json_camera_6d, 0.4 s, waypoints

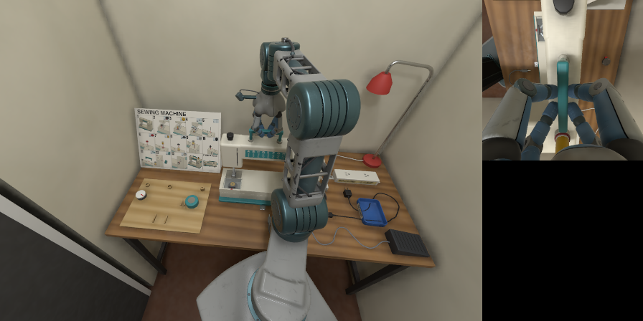R 91 -108 748, 0 68 74, 77 -47 43, 22, tips 0 -20 156, 21 0 157, 0 21 157, -20 0 157. Base. Head -26 47. Camera 1533, 0 -68 -74
{"arm": {"position": [0.091, -0.108, 0.748], "rotation": [-0.638, -0.566, 0.522, 0.770, -0.470, 0.431], "gripper": 0.022, "thumb": [0.000, -0.020, 0.156], "index": [0.021, 0.000, 0.157], "middle": [0.000, 0.021, 0.157], "ring": [-0.020, 0.000, 0.157]}, "base": [0.000, 0.000, 0.000], "head": [-0.455, 0.826]}

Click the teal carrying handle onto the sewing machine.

{"arm": {"position": [0.091, -0.105, 0.751], "rotation": [-0.638, -0.566, 0.522, 0.770, -0.469, 0.432], "gripper": 0.008, "thumb": [0.001, -0.007, 0.151], "index": [-0.003, 0.000, 0.145], "middle": [0.004, 0.000, 0.145], "ring": [0.001, 0.000, 0.146]}, "base": [0.000, 0.000, 0.000], "head": [-0.455, 0.826]}
